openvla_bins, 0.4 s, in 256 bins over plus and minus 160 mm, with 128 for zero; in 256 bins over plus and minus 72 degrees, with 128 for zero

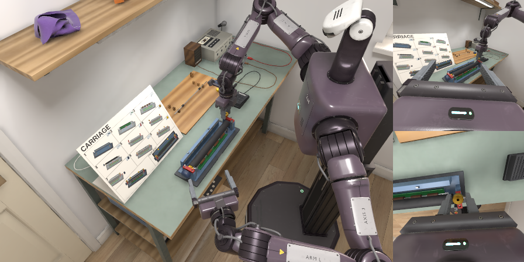R 139 -81 1316, 5 67 74, 59 -62 52, 33. L 40 153 885, -24 -65 72, 97 -22 12, 110. Base. Camera 1032, -5 -66 -75

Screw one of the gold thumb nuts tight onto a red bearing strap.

128 128 128 124 76 70 77 128 128 128 128 128 128 255 128 128 128
